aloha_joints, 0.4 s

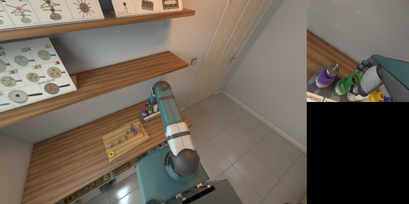R joints 5 69 85 -11 0, 691 -44 169, 0 0 -100, 100 -9 0, 38, tips 15 21 125, 21 73 125, 4 74 125. Torso joints 931. Base. Camera 13 148 1059, 61 -21 -76, -33 -94 0
[0.094, 1.209, 1.482, -0.199, -0.003, 0.39, 0.015, 0.021, 0.125, 0.021, 0.073, 0.125, 0.004, 0.074, 0.125, 0.931, 0.000, 0.000, 0.000]

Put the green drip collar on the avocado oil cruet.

[0.094, 1.271, 1.440, -0.219, -0.002, 0.24, 0.015, 0.033, 0.122, 0.020, 0.064, 0.123, 0.004, 0.069, 0.124, 0.931, 0.000, 0.000, 0.000]
